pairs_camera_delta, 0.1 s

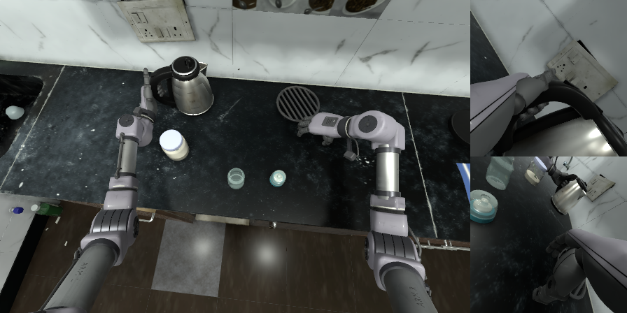R 278 -68 730, 9 22 97, -87 -45 18, 75, tips 15 2 124, 25 92 126, 5 92 125, -15 92 122, -37 91 109. L -253 -276 760, 76 -62 20, 65 70 -29, 0, tips 65 -95 80, 21 -41 77, 5 -40 73, -11 -40 73, -31 -60 97. Base. Camera 730, 0 -36 -93

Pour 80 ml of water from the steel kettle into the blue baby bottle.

R: position x=+0 y=+0 z=+0 thumb thumb_x=+0 thumb_y=+0 thumb_z=+0 index index_x=+0 index_y=+0 index_z=+0 ring ring_x=+0 ring_y=+0 ring_z=+0 little little_x=+0 little_y=+1 little_z=-1 | L: position x=+0 y=+0 z=+1 rotation rx=-0.4 ry=-0.1 rz=+0.3 thumb thumb_x=-1 thumb_y=-1 thumb_z=+0 index index_x=+0 index_y=+1 index_z=-7 middle middle_x=+0 middle_y=+1 middle_z=-8 ring ring_x=+0 ring_y=+1 ring_z=-8 little little_x=+0 little_y=+0 little_z=+0 | base forward=+0 left=+0 turn_left=+0.0
